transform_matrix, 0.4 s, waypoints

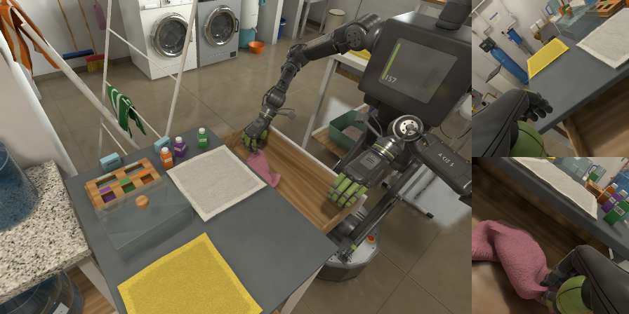R 391 -311 769, 8 12 -99, 100 5 9, 1, tips 13 37 125, 22 52 126, 3 54 126, -12 47 121, -27 66 109. L 441 80 937, 14 -4 -99, -99 3 -14, 71, tips 15 -4 124, 21 -90 125, 4 -90 125, -13 -91 122, -28 -92 108. Base. Camera 982 231 1495, -48 -53 -70, -78 62 6
right matrix: -0.059 0.995 0.079 0.391 0.992 0.049 0.119 -0.311 0.115 0.085 -0.990 0.769; gripper: 0.001; thumb: 0.013 0.037 0.125; index: 0.022 0.052 0.126; middle: 0.003 0.054 0.126; ring: -0.012 0.047 0.121; little: -0.027 0.066 0.109
left matrix: -0.039 -0.990 0.138 0.441 -0.999 0.035 -0.036 0.080 0.031 -0.139 -0.990 0.937; gripper: 0.071; thumb: 0.015 -0.004 0.124; index: 0.021 -0.090 0.125; middle: 0.004 -0.090 0.125; ring: -0.013 -0.091 0.122; little: -0.028 -0.092 0.108
base: 0.000 0.000 0.000

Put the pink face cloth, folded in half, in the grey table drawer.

right matrix: -0.061 0.996 0.061 0.385 0.993 0.054 0.108 -0.325 0.104 0.067 -0.992 0.759; gripper: 0.000; thumb: 0.020 0.077 0.104; index: 0.018 0.028 0.114; middle: 0.005 0.041 0.120; ring: -0.012 0.048 0.121; little: -0.028 0.066 0.109
left index: 0.021 -0.089 0.125; middle: 0.004 -0.090 0.126; little: -0.027 -0.092 0.108
